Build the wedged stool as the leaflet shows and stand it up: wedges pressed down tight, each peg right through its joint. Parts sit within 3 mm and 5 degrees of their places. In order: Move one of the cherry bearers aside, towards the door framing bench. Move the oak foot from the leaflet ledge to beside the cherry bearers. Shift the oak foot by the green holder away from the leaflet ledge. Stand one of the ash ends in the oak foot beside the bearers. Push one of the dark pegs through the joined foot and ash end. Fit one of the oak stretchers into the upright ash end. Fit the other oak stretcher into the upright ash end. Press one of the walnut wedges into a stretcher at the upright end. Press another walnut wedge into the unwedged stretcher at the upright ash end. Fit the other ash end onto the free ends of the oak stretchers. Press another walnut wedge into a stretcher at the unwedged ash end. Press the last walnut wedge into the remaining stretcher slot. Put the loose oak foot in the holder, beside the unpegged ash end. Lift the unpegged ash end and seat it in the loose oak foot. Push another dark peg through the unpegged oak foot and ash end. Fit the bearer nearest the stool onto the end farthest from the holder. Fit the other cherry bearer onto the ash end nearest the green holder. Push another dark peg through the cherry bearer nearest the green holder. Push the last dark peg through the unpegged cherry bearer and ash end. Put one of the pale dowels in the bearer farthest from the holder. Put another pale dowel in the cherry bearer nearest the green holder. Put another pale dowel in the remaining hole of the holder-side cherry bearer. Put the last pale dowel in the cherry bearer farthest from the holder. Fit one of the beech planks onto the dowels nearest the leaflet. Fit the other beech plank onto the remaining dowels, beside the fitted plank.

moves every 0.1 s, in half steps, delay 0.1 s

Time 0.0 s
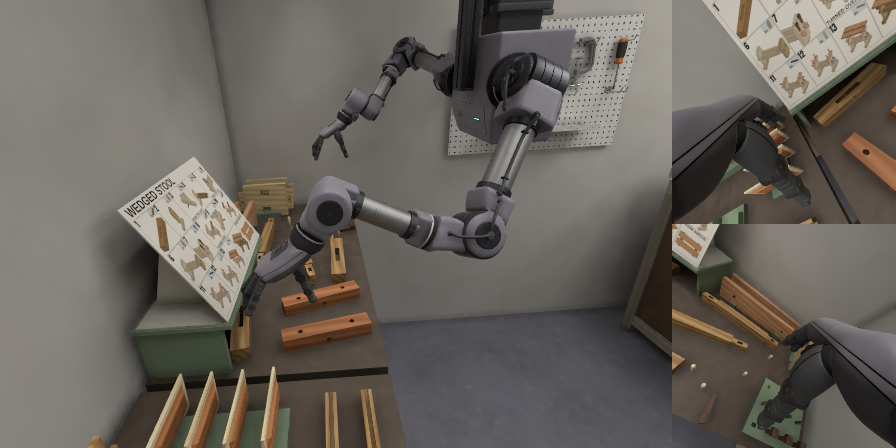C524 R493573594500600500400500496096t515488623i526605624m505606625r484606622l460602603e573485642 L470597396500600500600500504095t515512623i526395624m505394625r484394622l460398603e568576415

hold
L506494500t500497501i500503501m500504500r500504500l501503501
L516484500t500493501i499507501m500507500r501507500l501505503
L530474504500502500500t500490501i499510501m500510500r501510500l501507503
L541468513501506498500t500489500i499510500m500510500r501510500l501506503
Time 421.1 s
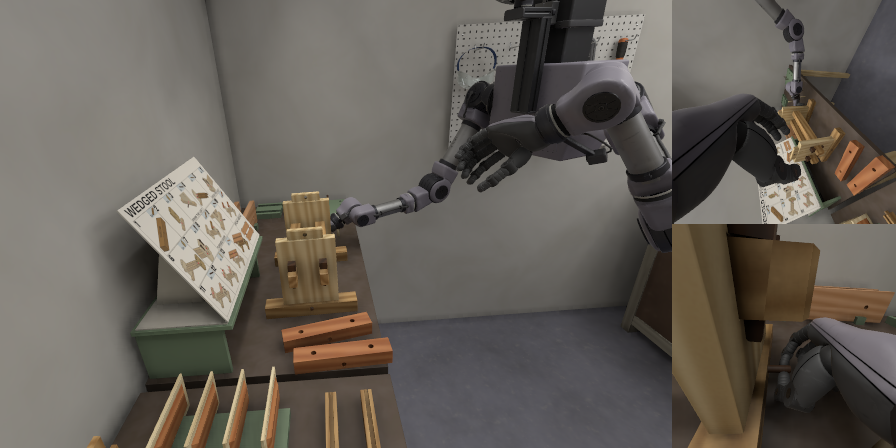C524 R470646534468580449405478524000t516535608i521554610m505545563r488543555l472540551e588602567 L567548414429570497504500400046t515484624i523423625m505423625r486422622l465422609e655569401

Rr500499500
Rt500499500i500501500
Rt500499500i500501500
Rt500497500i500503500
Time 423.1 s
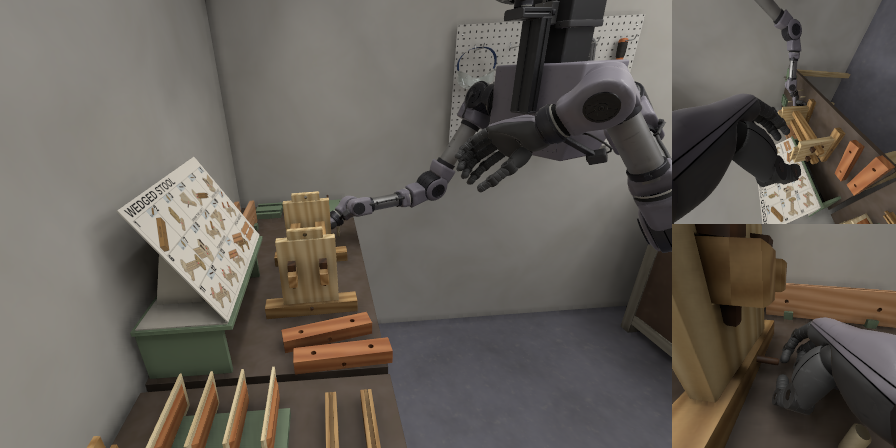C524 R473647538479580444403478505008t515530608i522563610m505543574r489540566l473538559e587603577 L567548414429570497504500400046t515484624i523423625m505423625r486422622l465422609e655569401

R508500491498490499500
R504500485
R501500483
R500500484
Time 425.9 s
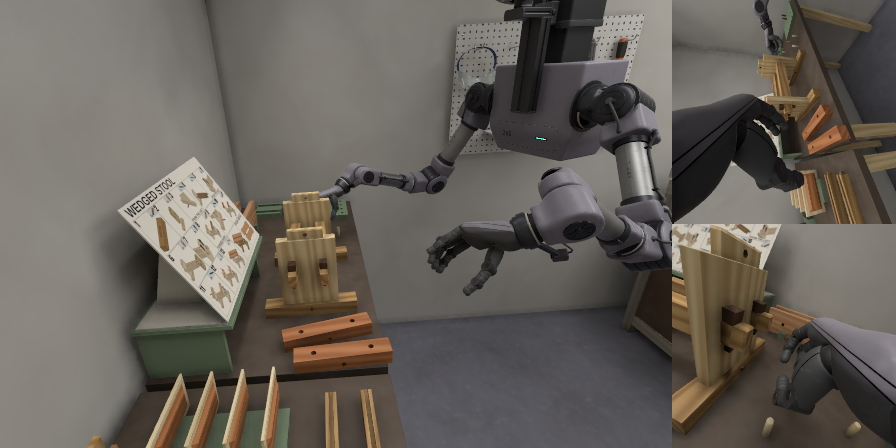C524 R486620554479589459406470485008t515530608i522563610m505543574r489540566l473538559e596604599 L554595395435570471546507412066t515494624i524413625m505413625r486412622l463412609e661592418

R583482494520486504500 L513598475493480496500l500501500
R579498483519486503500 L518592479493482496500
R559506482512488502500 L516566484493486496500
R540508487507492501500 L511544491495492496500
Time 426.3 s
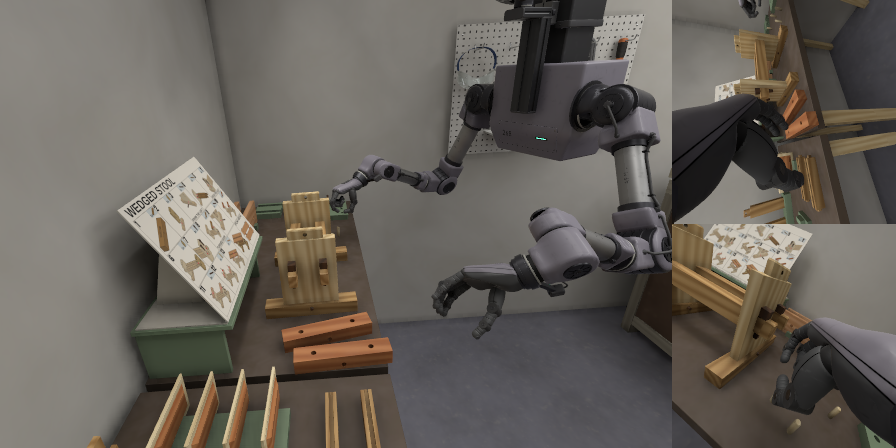C524 R503618552479593469409470472008t515530608i522563610m505543574r489540566l473538559e607607600 L558614390442571460557501418066t515494624i524413625m505413625r486412622l463413609e666598425

R517504496 L503520497498496499500
R505502497501498498500
hold
L500500500
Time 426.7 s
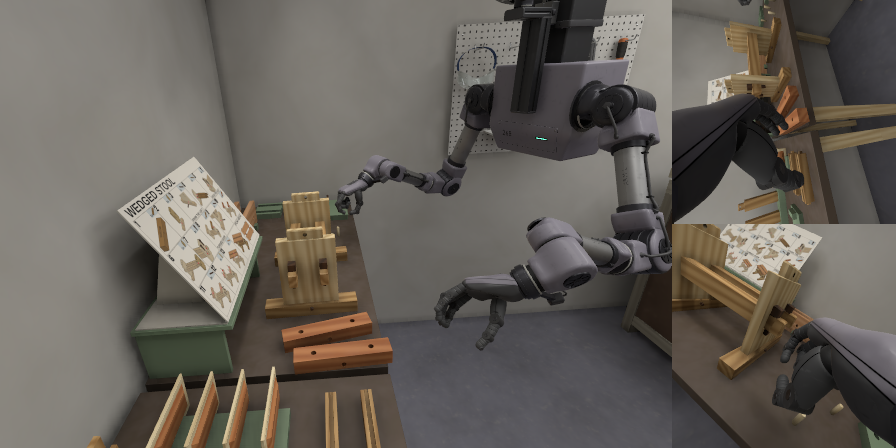C524 R505619551480594471409471470008t515530608i522563610m505543574r489540566l473538559e609608600 L558616390443571458559500419066t515494624i524413625m505413625r486412622l463413609e667598426

hold
hold
L501500498
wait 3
B501501496
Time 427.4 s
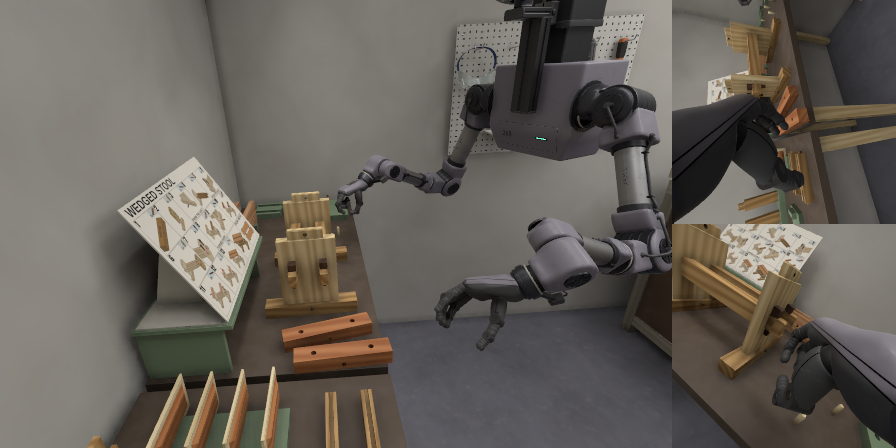C524 R505619551480594471409471470008t515530608i522563610m505543574r489540566l473538559e609608600 L558617390443571459559500419066t515494624i524413625m505413625r486412622l463413609e667598426

B503502484
B506502468
B509503453
B511504442
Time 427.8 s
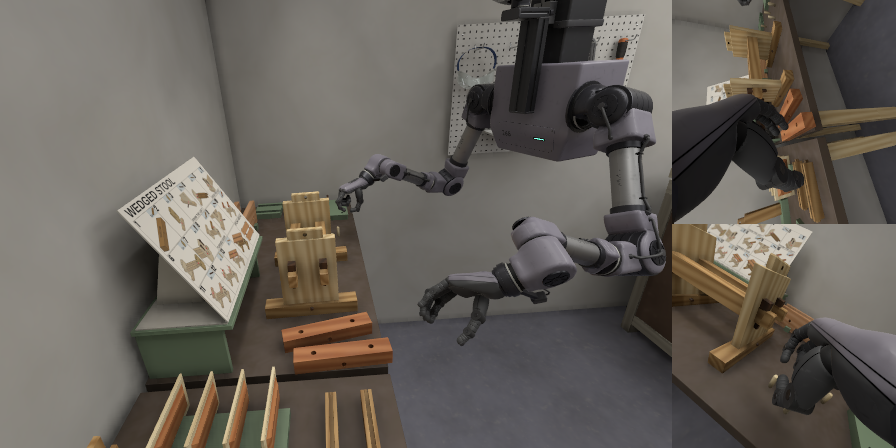C524 R506619563477594473407471478008t515530608i522563610m505543574r489540566l473538559e613608602 L544617397439571464551500414066t515494624i524413625m505413625r486412622l463413609e656598424

B512504435
B512504434
B511504438
B509504447
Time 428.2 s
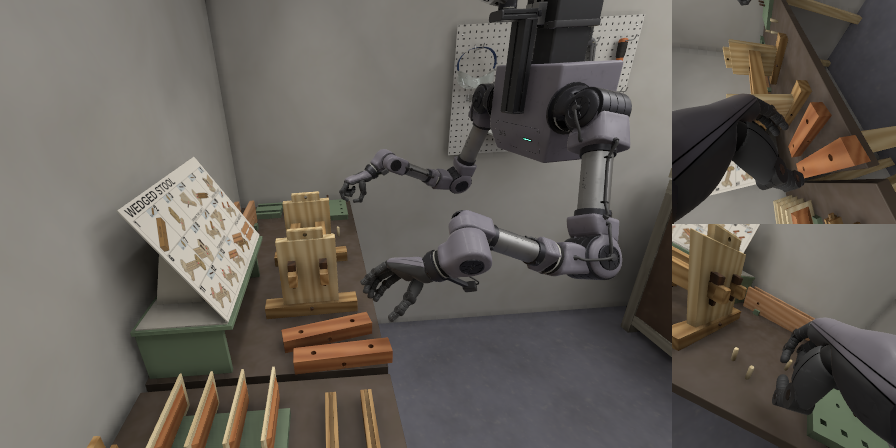C524 R511618589472593477404471497008t515530608i522563610m505543574r489540566l473538559e624608607 L516616419433571476534500406066t515494624i524413625m505413625r486412622l463413609e631598424

B508503458
B505502473
hold
hold
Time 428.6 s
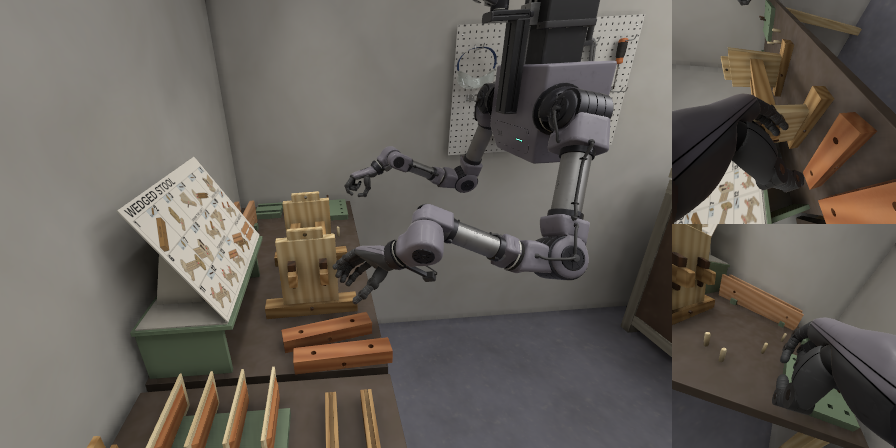C524 R515618601470593480404471505008t515530608i522563610m505543574r489540566l473538559e630608608 L505616431431571482525500403066t515494624i524413625m505413625r486412622l463413609e620598425

hold
hold
hold
hold
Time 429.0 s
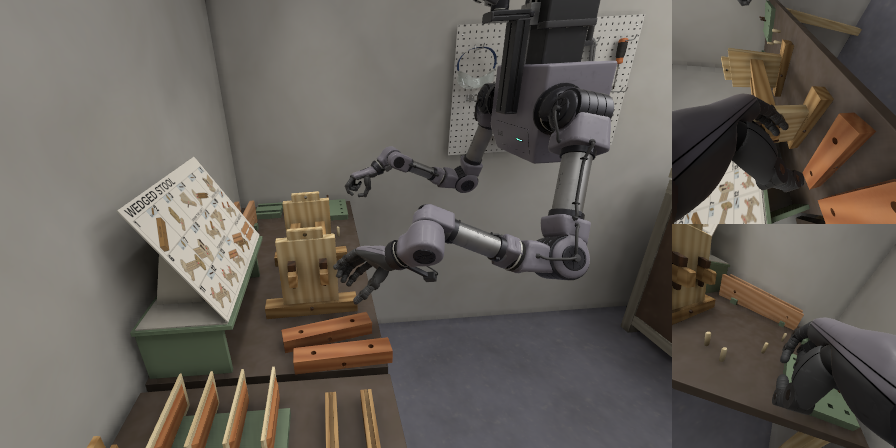C524 R515619600471594480404471505008t515530608i522563610m505543574r489540566l473538559e629608607 L506616430431571482525500403066t515494624i524413625m505413625r486412622l463413609e620598425

L500508500
L500520500
L502532501
L503540503
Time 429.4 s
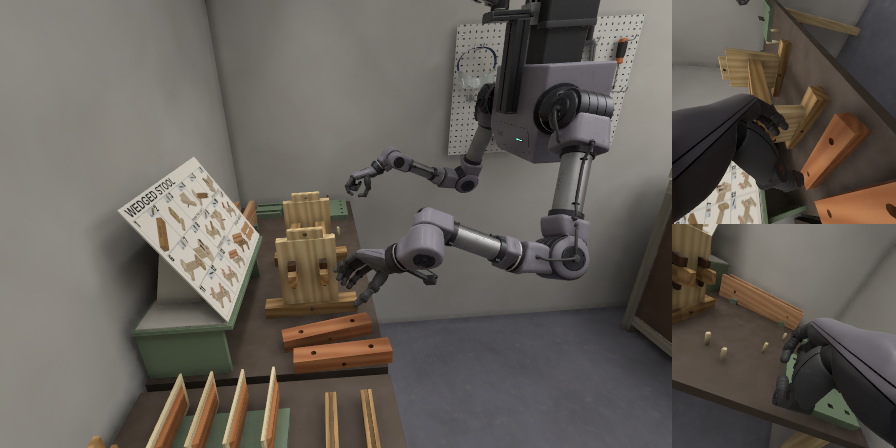C524 R515619600471594480404471505008t515530608i522563610m505543574r489540566l473538559e629608607 L506621430431571482525500403066t515494624i524413625m505413625r486412622l463413609e621599426

L502536501
L500526500
L500514500
hold
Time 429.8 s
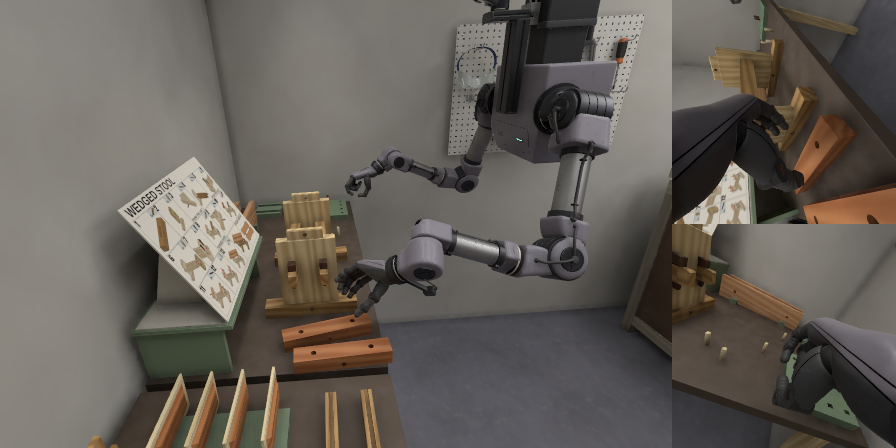C524 R515619600471594480404471505008t515530608i522563610m505543574r489540566l473538559e629608607 L506626430431571482525500403066t515494624i524413625m505413625r486412622l463413609e622601428

hold
hold
L496504499
L488512498
L477522494
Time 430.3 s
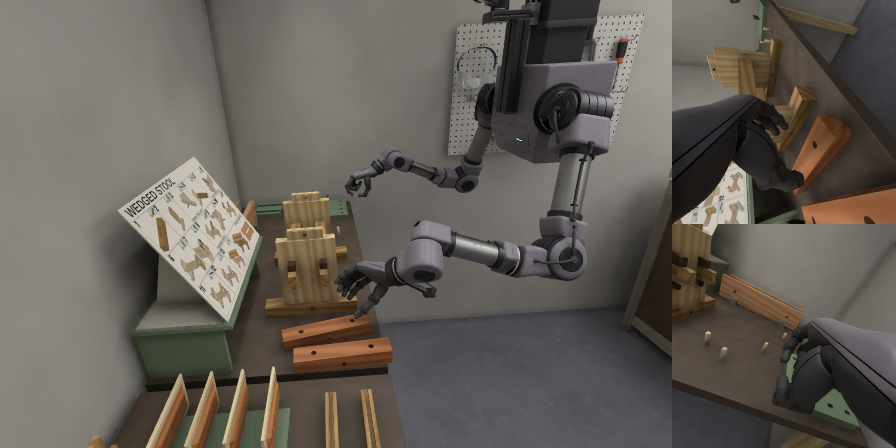C524 R515619600471594480404471505008t515530608i522563610m505543574r489540566l473538559e629608607 L505628430431571482525500403066t515494624i524413625m505413625r486412622l463413609e621601428

L466532490
L462536489
L461538491
L465536492497498500500
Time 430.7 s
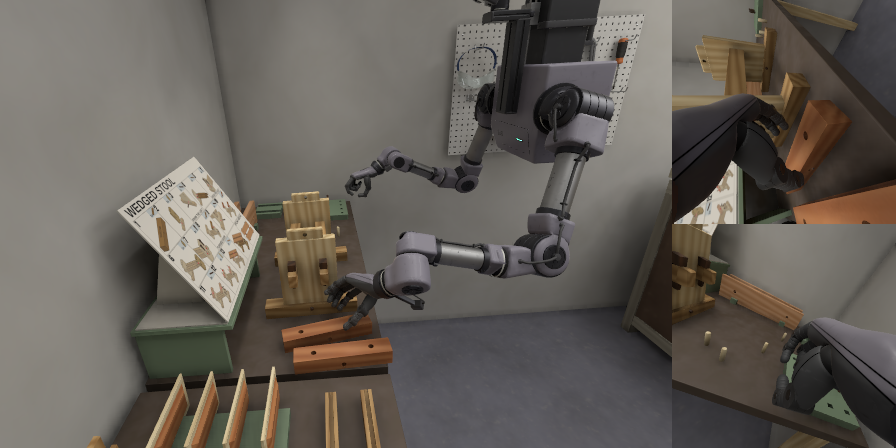C524 R515619600471594480404471505008t515530608i522563610m505543574r489540566l473538559e629608607 L497636428431571482525500403066t515494624i524413625m505413625r486412622l463413609e612599432

L468534491
L475528492500500500500
L480520493
L485514496
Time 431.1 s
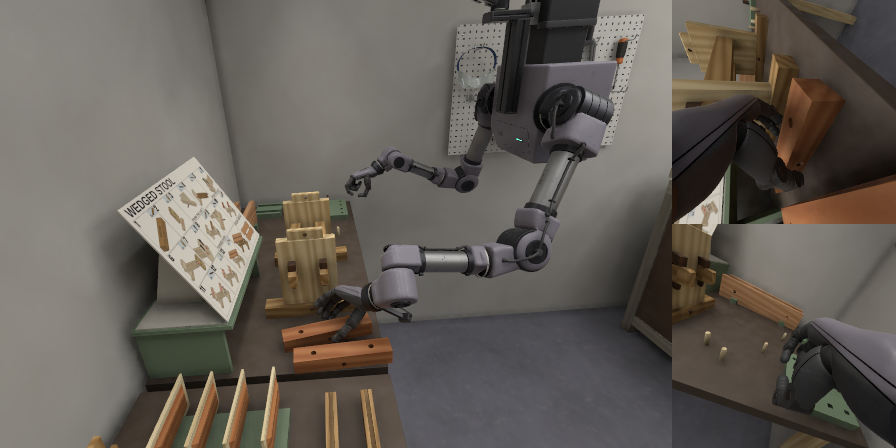C524 R515619600471594480404471505008t515530608i522563610m505543574r489540566l473538559e629608607 L491642426431570482525500403066t515494624i524413625m505413625r486412622l463413609e604597435

L491510498
hold
hold
L500500500
hold
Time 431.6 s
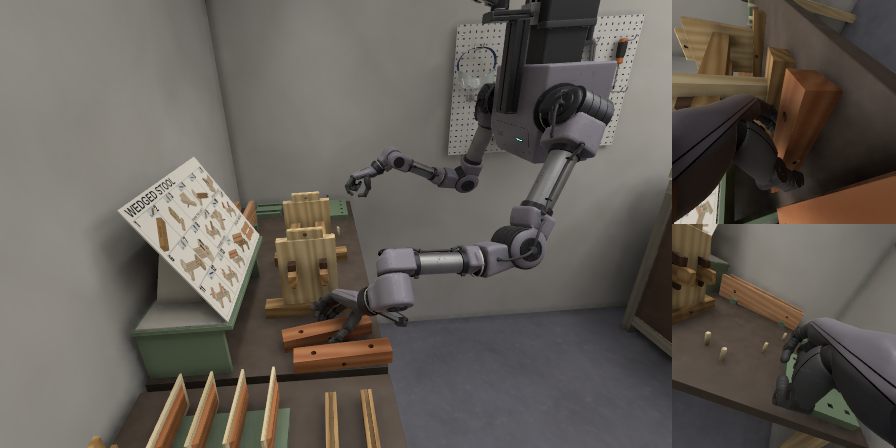C524 R515619600471594480404471505008t515530608i522563610m505543574r489540566l473538559e629608607 L490643426431570482526500403066t515494624i524413625m505413625r486412622l463413609e603596436

Lt500498500i500501500m500502500r500502500l500502500
Lt500495500i500505500m500505500r500505500l501505500
Lt500495500l501505500
Lt500495500i500505500m500505500r500505500l501505500
Lt500496500i500505500m500505500r500505500l501505500
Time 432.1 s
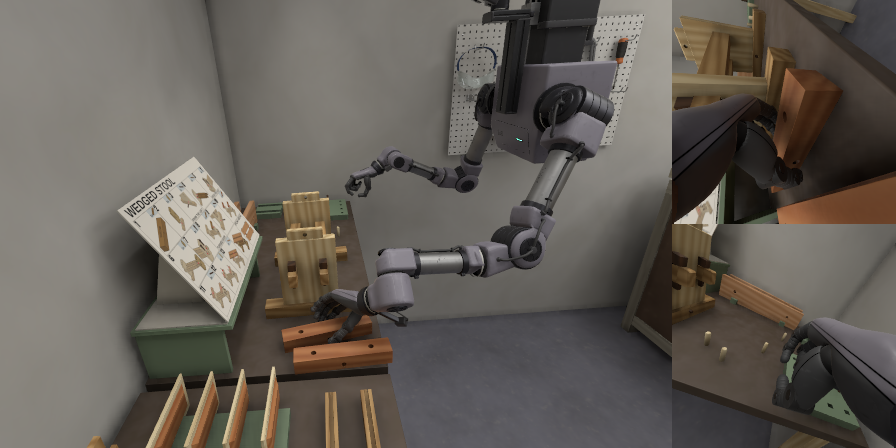C524 R515619600471594480404471505008t515530608i522563610m505543574r489540566l473538559e629608607 L490643426431570482526500403056t515489624i524418625m505418625r486418622l465419609e602596436

Lt500496500i500505500m500505500r500505500l501505500
Lt500496500i500505500m500505500r500505500l501505500
Lt500496500i500505500m500505500r500505500l501505500
Lt500496500i500505500m500505500r500505500l501505500
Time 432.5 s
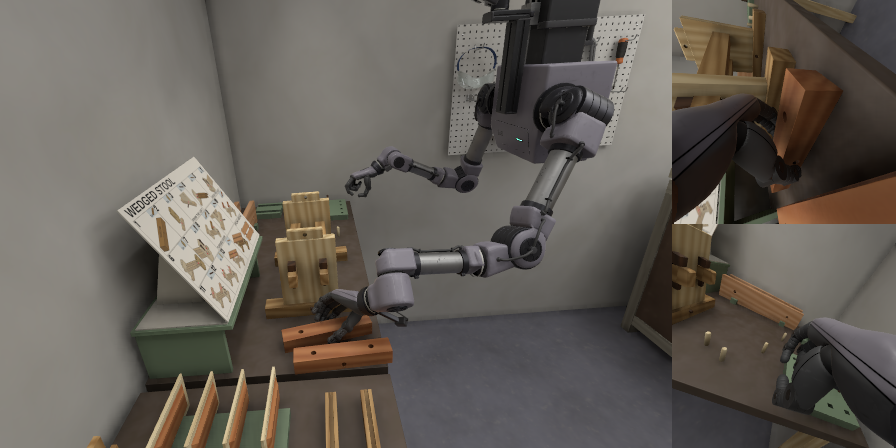C524 R515619600471594480404471505008t515530608i522563610m505543574r489540566l473538559e629608607 L490643426431570482526500403045t515484624i523424626m505424625r487424622l466425609e602596436

Lt500496500i499505500m500502500r500505500l501505500
Lt501500500i500501500m500499500r500505500l501505500
Lt501489498i500506499m500503499r500504500l500502500
Lt502476494i499512497m500507498l500501500
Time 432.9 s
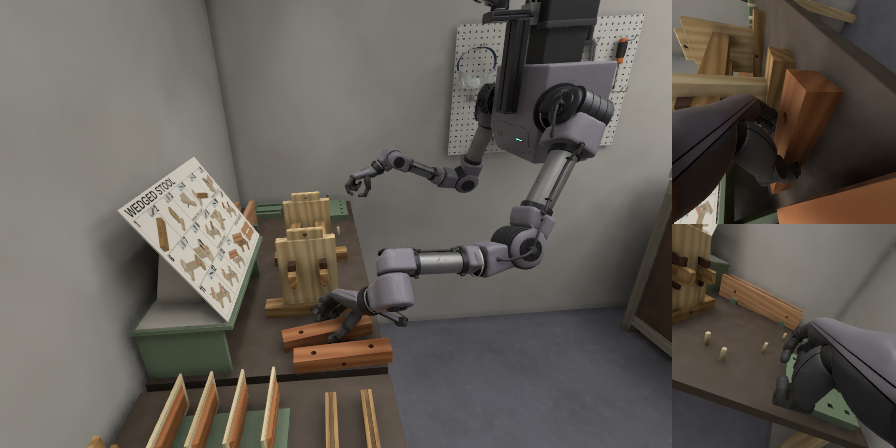C524 R515619600471594480404471505008t515530608i522563610m505543574r489540566l473538559e629608607 L490643426431570482526500403041t515482624i523426626m505425625r487429622l467431609e602596436

Lt502467490i499517495m500509497r500504499
Lt502472492i499515496m500508498
Lt502473493i499516496m500509498r500504499l500502500
hold
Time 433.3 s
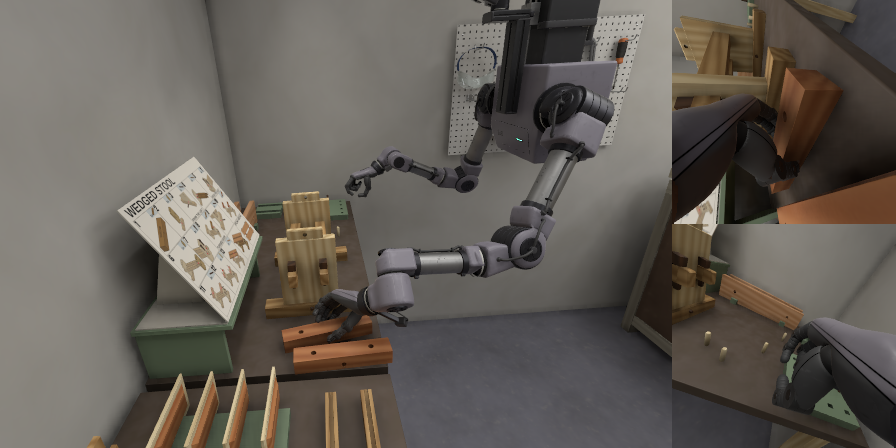C524 R515619600471594480404471505008t515530608i522563610m505543574r489540566l473538559e629608607 L490643426431570482526500403038t515480624i523427625m505426625r487430621l467432609e603596436

Lt503470492i499518496m500510498
Lt503468490i499519495m500510497
Lr500504499
hold
R502496501503500500500 L502498501
R504486501506498500500 L504494501
R508470499510498501500 L516488500
R514450502517498501500 L530484499
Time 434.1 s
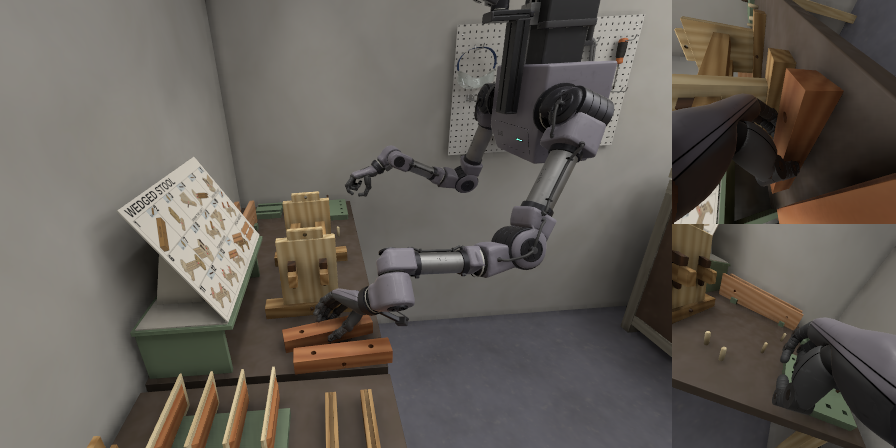C524 R516616600471594483404471503008t515530608i522563610m505543574r489540566l473538559e629608607 L491642426431570482526500403038t515480624i523427625m505427625r487430621l468433609e605597435

R524436502526498501500 L546486502
R532426506528498500500 L557492503
R536424510528500500500 L556488508
R537430512527500499500 L545476514
